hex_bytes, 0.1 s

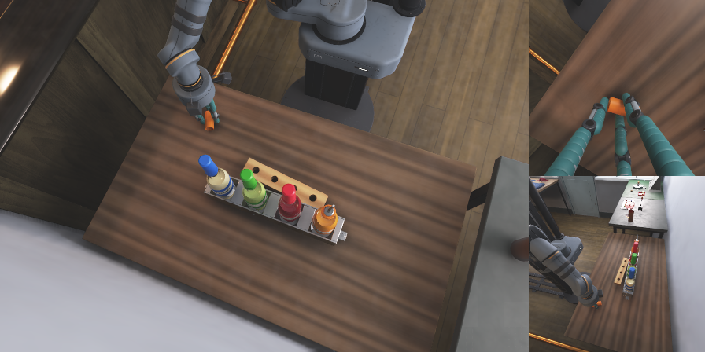R -251 965 500, 0 100 0, 88 0 -47, 33. Camera 984, -8 95 30, 100 8 0

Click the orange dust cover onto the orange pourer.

7FB8047D280B7F67F2D3A
